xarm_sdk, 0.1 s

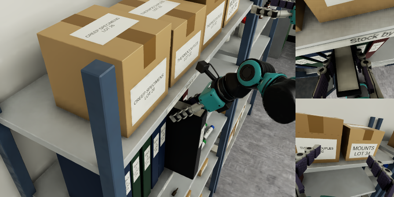R 456 -398 468, 96 -27 -7, -28 -96 -9, 116. L 554 -30 256, 69 1 -72, 1 -100 -1, 41. Camera 315 560 807, 40 -67 -62, -86 -50 -1
right.set_servo_cartesian([455.8, -398.0, 467.9, -130.1, -83.6, -65.8])
right.set_gripper_position(850)
left.set_servo_cartesian([554.2, -29.8, 255.5, -179.1, -43.7, -0.3])
left.set_gripper_position(301)

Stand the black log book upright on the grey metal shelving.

right.set_servo_cartesian([455.3, -397.9, 468.2, -129.6, -83.6, -66.3])
left.set_servo_cartesian([554.9, -29.9, 253.9, -179.0, -43.7, -0.3])
left.set_gripper_position(515)
